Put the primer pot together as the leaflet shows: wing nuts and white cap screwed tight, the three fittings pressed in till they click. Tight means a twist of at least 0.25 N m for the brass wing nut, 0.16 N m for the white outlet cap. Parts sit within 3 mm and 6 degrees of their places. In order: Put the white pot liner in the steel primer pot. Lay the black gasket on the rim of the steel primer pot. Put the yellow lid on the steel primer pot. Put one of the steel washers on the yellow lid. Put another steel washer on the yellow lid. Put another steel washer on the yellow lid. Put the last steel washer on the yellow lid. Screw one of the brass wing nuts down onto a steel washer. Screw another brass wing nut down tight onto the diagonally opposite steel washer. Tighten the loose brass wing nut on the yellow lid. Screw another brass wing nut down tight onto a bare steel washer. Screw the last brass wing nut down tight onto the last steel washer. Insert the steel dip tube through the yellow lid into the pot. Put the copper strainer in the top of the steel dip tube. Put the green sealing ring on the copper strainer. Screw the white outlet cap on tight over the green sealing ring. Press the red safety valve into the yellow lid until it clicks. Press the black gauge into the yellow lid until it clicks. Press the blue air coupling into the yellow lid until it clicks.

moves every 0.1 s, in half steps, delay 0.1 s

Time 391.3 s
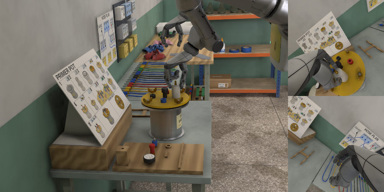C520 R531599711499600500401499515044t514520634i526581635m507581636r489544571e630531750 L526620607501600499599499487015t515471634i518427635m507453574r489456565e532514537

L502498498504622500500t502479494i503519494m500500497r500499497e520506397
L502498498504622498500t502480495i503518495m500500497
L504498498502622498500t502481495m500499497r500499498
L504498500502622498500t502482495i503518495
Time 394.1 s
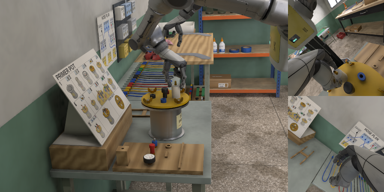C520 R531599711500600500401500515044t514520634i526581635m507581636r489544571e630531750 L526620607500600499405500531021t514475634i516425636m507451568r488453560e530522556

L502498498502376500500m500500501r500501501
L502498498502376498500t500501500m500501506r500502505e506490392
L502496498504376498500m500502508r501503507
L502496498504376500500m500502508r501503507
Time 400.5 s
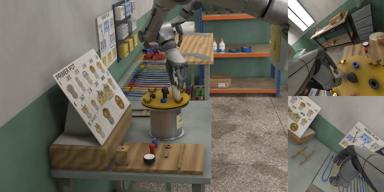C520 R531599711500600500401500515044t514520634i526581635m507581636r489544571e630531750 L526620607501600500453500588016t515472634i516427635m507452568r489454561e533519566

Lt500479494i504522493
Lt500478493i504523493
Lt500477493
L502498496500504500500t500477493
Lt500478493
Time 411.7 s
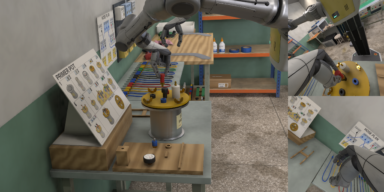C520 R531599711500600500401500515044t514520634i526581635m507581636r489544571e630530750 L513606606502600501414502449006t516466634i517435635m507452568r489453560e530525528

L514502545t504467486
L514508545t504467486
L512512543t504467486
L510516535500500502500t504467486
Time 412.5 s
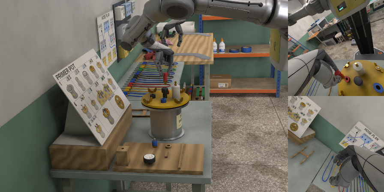C520 R531599711500600500401500515044t514520634i526581635m507581636r489544571e630530750 L517611623500600500414500449006t516466634i517435635m507452568r489453560e527529542

Lt504467486
Lt505467486
Lt505467486
Lt505467486
Lt505467486
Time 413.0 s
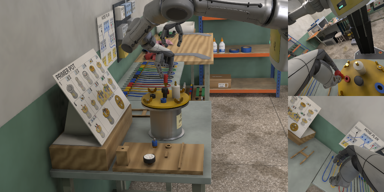C520 R531599711499600500401499515044t514520634i526581635m507581636r489544571e630530750 L517613624500600500414500449006t516466634i517435635m507452568r489453560e527530543

L500498496t505467486
Lt505467486
Lt505467486
L502498496t505467486
Lt505467486
Lt505467486
L502500496t505467486
L504502494500500498500t505467486
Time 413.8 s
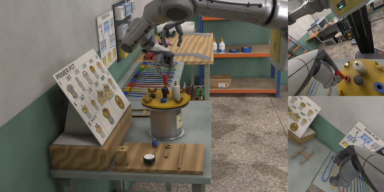C520 R531599711500600500401500515044t514520634i526581635m507581636r489544571e630530750 L517613624500600500414500449006t516466634i517435635m507452568r489453560e527530543

L505504490t505467486
L503504490502500496500t505467486
L502506492t505467486
L502508496t505467486
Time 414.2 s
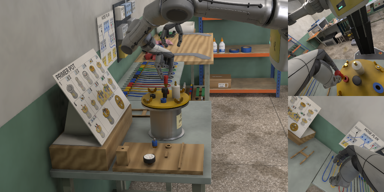C520 R531599711499600500401500515044t514520634i526581635m507581636r489544571e630530750 L517614622502600500414502449006t516466634i517435635m507452568r489453560e527531542

L502508498t505467486
L502508498t505467486
L502508498t505467486
L502508496t505467486
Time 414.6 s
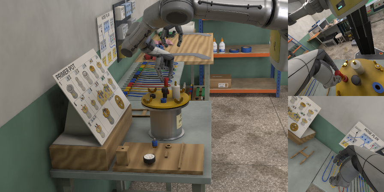C520 R531599711499600500401500515044t514520634i526581635m507581636r489544571e630530750 L517616622503600501414503449006t516466634i517435635m507452568r489453560e527533542

L502508496t505467486i506532485
L502508496t505467486
L502506496t505467486
Lt505467486
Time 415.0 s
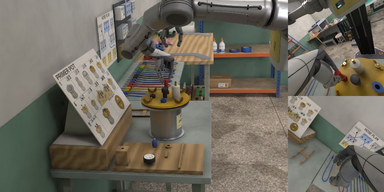C520 R531599711499600500401499515044t514520634i526581635m507581636r489544571e630530750 L517618622503600501414503449006t516466634i517435635m507452568r489453560e526534542

Lt505467485
Lt505467485
Lt505467485
L502506498t505467486
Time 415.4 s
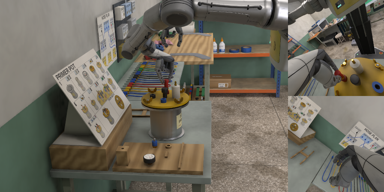C520 R531599711499600500401500515044t514520634i526581635m507581636r489544571e630530750 L517618622503600501414503449006t516465633i517435635m507452568r489453560e526534542

L502512498t505468486i507533484
L500516496t505468486
L500520496t505468486
L502520496t505468486
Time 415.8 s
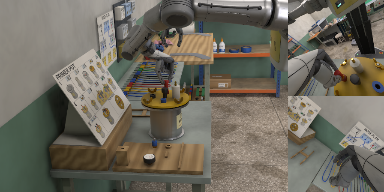C520 R531599711499600500401499515044t514520634i526581635m507581636r489544571e630530750 L517619622502600501414503449006t516465633i517435635m507452568r489453560e526535542

L502516496t505468486
L502508496t505468486
L502498496t505468486
L502494496t505468486
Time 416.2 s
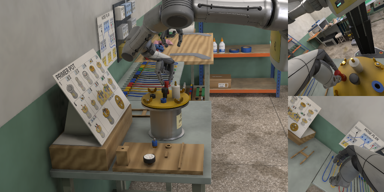C520 R531599711499600500401499515044t514520634i526581635m507581636r489544571e630531750 L517620622503600501414503449006t516465633i517435635m507452568r489453560e526536542

Lt505468486
Lt505468486
Lt505468486
Lt505468486
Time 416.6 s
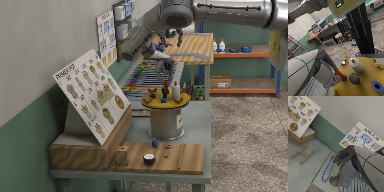C520 R531599711500600500401500515044t514520634i526581635m507581636r489544571e630530750 L517620622503600501414503449006t516465633i517435635m507452568r489453560e526535542

Lt502483495i503517494
Lt500499500i500501500
Lt500501500i500499500
hold
Lt500500499i500500499
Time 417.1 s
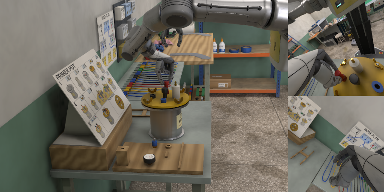C520 R531599711499600500401499515044t514520634i526581635m507581636r489544571e630530750 L517620622503600501414503449009t516468634i517433636m507452568r489453560e526535542

Li500500499
Lt499504500i499496500m500500501
Lt499506500i499493500m500499504r500502505
Lt499504501m500500505r500503507
Lt500501501i500498500m500501508r500503507
L502490498r500501506
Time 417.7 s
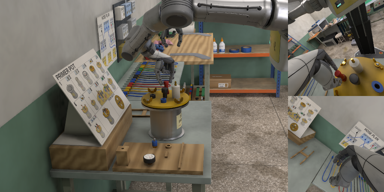C520 R531599711499600500401500515044t514520634i526581635m507581636r489544571e630530750 L517620622503600501414503449018t515473634i516426635m507451571r489455565e526535542

L502476498m500500504
L502466496t499503500i500497500m500500502r500500503
L502464492t499507500i500493500m500500502e504476502
L501466486t498510500i500490500
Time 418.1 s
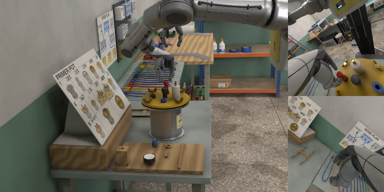C520 R531599711500600500401500515044t514520634i526581635m507581636r489544571e630530750 L517616622502600501414502449017t515472634i516426636m507452577r489456571e527533541

L497474480t498510500i500490500m500500502
L496482472
L494488464
L492492456
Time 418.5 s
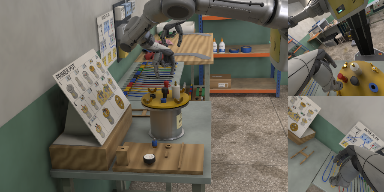C520 R531599711499600500401500515044t514520634i526581635m507581636r489544571e630530750 L516610619502600501414503449034t513484635i516414636m507453580r489457571e528528538

L489496447
L489502443
L489506441
L489512441
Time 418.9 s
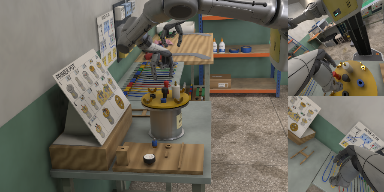C520 R531599711499600500401499515044t514520634i526581635m507581636r489544571e630530750 L514610608502600501414503449036t513485635i516413636m507453580r489457571e529527530

L487518441
L487524441
L485530439
L484540433
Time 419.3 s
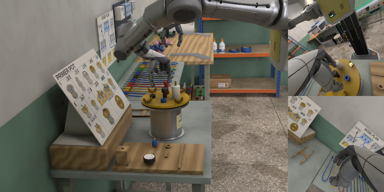C520 R531599711499600500401499515044t514520634i526581635m507581636r489544571e630530750 L511613596502600501414503449036t513485635i516413636m507453580r489457571e530529522

L482548425
L480556417e506532464
L479560413e506536466
L477560413e503542472
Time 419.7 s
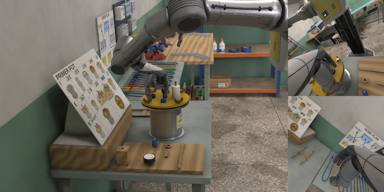C520 R531599711499600500401500515044t514520634i526581635m507581636r489544571e630530750 L506624581503600501414503449036t513485635i516413636m507453580r489457571e531535513

L477562413500498500500e505542472
L479562413
L479562413
L479562415
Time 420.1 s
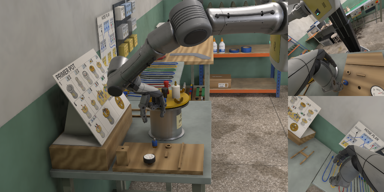C520 R531599711499600500401499515044t514520634i526581635m507581636r489544571e630530750 L501637562503600502415504448036t513485635i516413636m507453580r489457571e532544506

L480560421
L484556433
L489548449
L492538468
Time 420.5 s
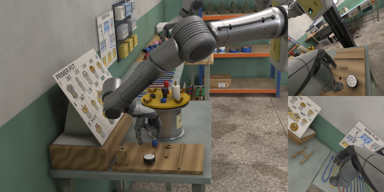C520 R531599711499600500401499515044t514520634i526581635m507581636r489544571e630530750 L497651545503600502415504448036t513485635i516413636m507453580r489457571e534554502

L495530482
L499520490
L502508496
hold
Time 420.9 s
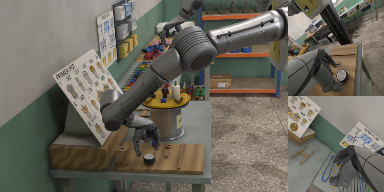C520 R531599711500600500401500515044t514520634i526581635m507581636r489544571e630530750 L495658540503600502415504448036t513485635i516413636m507453580r489457571e534560503

hold
L502498498
L502502496
L504510496500502500500
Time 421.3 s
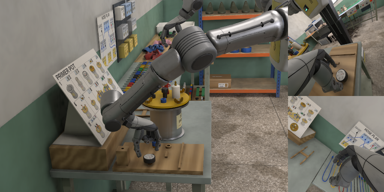C520 R531599711499600500401499515044t514520634i526581635m507581636r489544571e630530750 L495658540503600501415503448036t513485635i516413636m507453580r489457571e534560503

L504518496
L504522496
L504520496
L504516498
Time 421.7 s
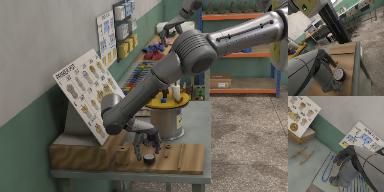C520 R531599711500600500401500515044t514520634i526581635m507581636r489544571e630530750 L495662540503600501414503449036t513485635i516413636m507453580r489457571e534563504

L502508498
L502502500
hold
Lt501496500i500502500
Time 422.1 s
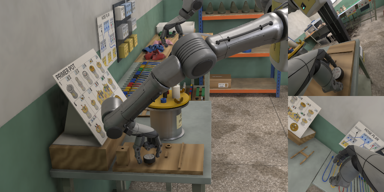C520 R531599711500600500401500515044t514520634i526581635m507581636r489544571e630530750 L495664540503600501414503449036t513485635i516413636m507453580r489457571e534565504

L502498498t501492500i500505500
Lt501493500i500505500
Li500505500
Lt501497500i500506500
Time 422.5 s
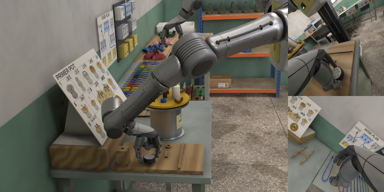C520 R531599711500600500401500515044t514520634i526581635m507581636r489544571e630530750 L495664540503600501414503449027t514479635i516417636m507453580r489457571e534565504

Lt501496500
Lt500499500i500502500
Lt501487497i502513497m500500499r500500499
Lt502474493i503526493m500500496r500500497
